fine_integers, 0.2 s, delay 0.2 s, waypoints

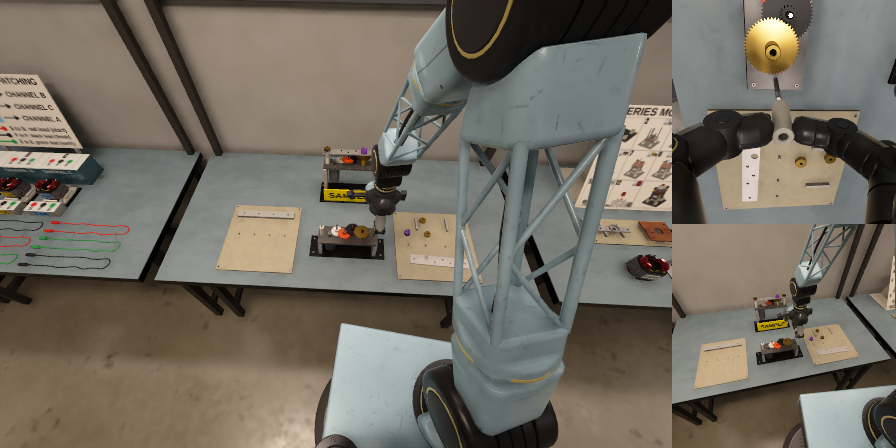R 553 175 1056, 9 1 -100, 99 12 9, 11, tips 0 -19 157, 30 95 176, 0 15 159, -30 95 176. Base. Camera 11 216 1791, 56 10 -82, 17 -99 0
55289,17484,105620,20367,23054,1029,1119,0,-1917,15743,3034,9510,17634,0,1532,15928,-3034,9547,17588,0,0,0

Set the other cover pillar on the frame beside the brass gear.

55289,17484,103620,20367,23064,1031,0,0,-1524,15581,3034,9499,17643,0,957,15630,-3034,9559,17579,-3,2,2
